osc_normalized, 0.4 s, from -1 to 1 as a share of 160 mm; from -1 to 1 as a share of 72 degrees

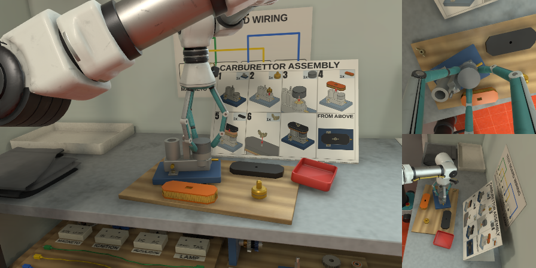R 428 -371 98, 0 0 -100, -79 -62 0, 46, tips 0 -29 200, 25 14 200, -26 15 199. Base. Camera -323 -539 370, 93 21 -31, 20 -98 -6

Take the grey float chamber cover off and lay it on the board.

[-0.003, -0.002, 0.056, 0.000, 0.000, 0.000, 0.68, 0.000, 0.109, -0.037, -0.135, -0.074, -0.058, 0.132, -0.080, -0.062, 0.000, 0.000, 0.000]
